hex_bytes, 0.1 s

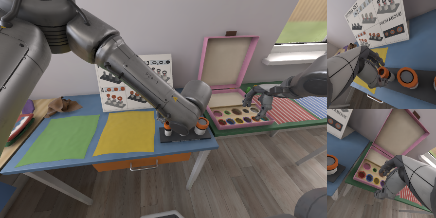R 360 333 361, 0 100 0, 3 0 100, 60, tips 12 13 134, 26 89 135, 7 89 136, -11 44 71. L 22 401 352, 0 100 0, 68 -1 -73, 42, tips 14 -22 134, 26 -80 135, 6 -80 136, -11 -43 71. Base. Head -8 42. Camera 1250, 0 67 74, 100 0 0

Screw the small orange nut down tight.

8008008008008008006B4800800800800800800800800800800800800800800800800800800A688077DA800800829800800826800800800800800800800800800
